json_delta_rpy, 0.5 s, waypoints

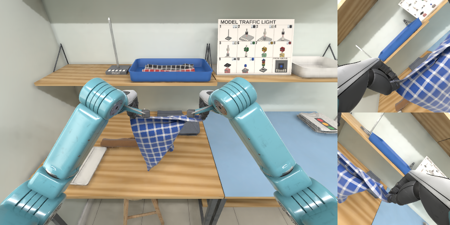R 570 -121 1159, 30 0 -96, 96 1 30, 0, tips 13 41 125, 20 50 125, 4 49 125. L 569 124 1161, 30 0 -95, -95 0 -30, 0, tips 15 -43 123, 21 -54 125, 4 -54 124. Base. Head 0 34. Camera 129 0 1472, 83 0 -56, 0 -100 0

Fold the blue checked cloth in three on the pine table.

{"right": {"position": {"x": 0.4, "y": -1.0, "z": 2.5}, "thumb": {"thumb_x": 3.1, "thumb_y": 17.2, "thumb_z": -6.2}, "index": {"index_x": -0.2, "index_y": -10.4, "index_z": -4.3}, "middle": {"middle_x": 0.3, "middle_y": -4.5, "middle_z": -2.3}}, "left": {"position": {"x": -0.1, "y": 0.6, "z": 2.5}, "rotation": {"roll": -0.2, "pitch": 0.2, "yaw": 0.1}, "thumb": {"thumb_x": 1.1, "thumb_y": -9.2, "thumb_z": -3.9}, "index": {"index_x": -0.8, "index_y": 7.9, "index_z": -3.4}, "middle": {"middle_x": 0.3, "middle_y": 1.5, "middle_z": -0.7}}, "base": {"forward": 0.6, "left": 0.0, "turn_left": 0.0}, "head": {"pan": 0.1, "tilt": 0.0}}
